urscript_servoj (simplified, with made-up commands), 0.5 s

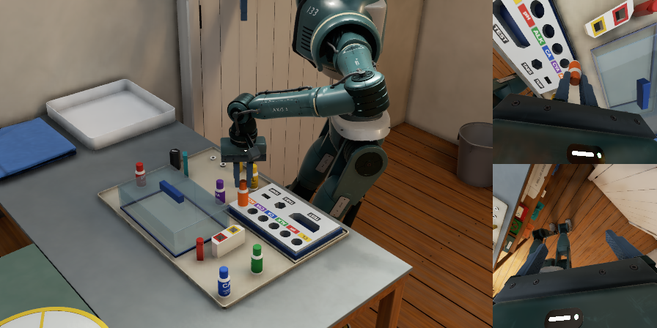R joints -7 118 27 129 123 -87 46, 306 -294 350, 0 0 -100, 0 -100 0, 110. L joints 19 95 -36 119 85 -73 121, 323 422 133, 0 0 -100, 100 5 0, 19. Torso joints 439. Base. Camera 353 1710 985, -2 -85 -53, -100 3 0
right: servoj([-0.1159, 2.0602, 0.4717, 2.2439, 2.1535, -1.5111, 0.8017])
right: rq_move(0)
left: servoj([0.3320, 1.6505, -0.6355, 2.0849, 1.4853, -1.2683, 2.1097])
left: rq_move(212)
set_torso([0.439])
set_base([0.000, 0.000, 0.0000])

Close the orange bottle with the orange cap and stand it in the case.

left: servoj([0.3318, 1.4982, -0.6187, 2.1586, 1.3534, -1.3682, 2.2622])
left: rq_move(255)
set_base([0.000, 0.000, -0.0001])
